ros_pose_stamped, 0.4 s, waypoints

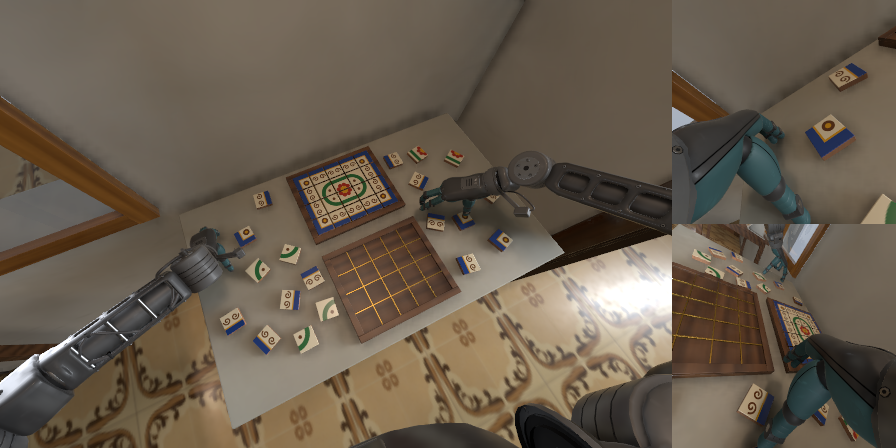R 420 -407 85, 1 0 -100, 51 86 1, 96, tips 15 -12 123, 23 106 124, 6 106 125, -10 40 66. L 531 217 16, 1 1 -100, -97 -22 -1, 96, tips 15 12 123, 23 -106 124, 6 -106 125, -10 -40 66. Base. Head -19 67. Camera 215 -19 732, 37 -13 -92, -33 -95 0
right_pose: {position: {x: 0.4201, y: -0.4074, z: 0.0849}, orientation: {x: 0.263, y: 0.965, z: 0.002, w: 0.005}}
right_gripper: {position: 0.0960}
right_thumb: {thumb_x: 0.0150, thumb_y: -0.0123, thumb_z: 0.1230}
right_index: {index_x: 0.0232, index_y: 0.1056, index_z: 0.1243}
right_middle: {middle_x: 0.0059, middle_y: 0.1063, middle_z: 0.1253}
right_ring: {ring_x: -0.0103, ring_y: 0.0403, ring_z: 0.0665}
left_pose: {position: {x: 0.5306, y: 0.2172, z: 0.0159}, orientation: {x: -0.782, y: 0.623, z: -0.002, w: 0.007}}
left_gripper: {position: 0.0960}
left_thumb: {thumb_x: 0.0150, thumb_y: 0.0123, thumb_z: 0.1230}
left_index: {index_x: 0.0232, index_y: -0.1056, index_z: 0.1243}
left_middle: {middle_x: 0.0061, middle_y: -0.1062, middle_z: 0.1253}
left_ring: {ring_x: -0.0103, ring_y: -0.0398, ring_z: 0.0661}
base: {forward: 0.0000, left: 0.0000, turn_left: 0.000}
head: {pan: -0.333, tilt: 1.169}

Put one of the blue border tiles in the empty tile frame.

right_pose: {position: {x: 0.4154, y: -0.4057, z: 0.0709}, orientation: {x: 0.263, y: 0.965, z: 0.006, w: 0.005}}
right_thumb: {thumb_x: 0.0149, thumb_y: -0.0120, thumb_z: 0.1231}
right_index: {index_x: 0.0226, index_y: 0.1056, index_z: 0.1242}
right_middle: {middle_x: 0.0054, middle_y: 0.1063, middle_z: 0.1253}
right_ring: {ring_x: -0.0103, ring_y: 0.0403, ring_z: 0.0664}
left_pose: {position: {x: 0.5290, y: 0.2155, z: 0.0259}, orientation: {x: -0.782, y: 0.623, z: -0.002, w: 0.007}}
left_gripper: {position: 0.0791}
left_thumb: {thumb_x: 0.0150, thumb_y: 0.0013, thumb_z: 0.1240}
left_index: {index_x: 0.0232, index_y: -0.0906, index_z: 0.1253}
left_middle: {middle_x: 0.0061, middle_y: -0.0942, middle_z: 0.1253}
left_ring: {ring_x: -0.0100, ring_y: -0.0403, ring_z: 0.0668}
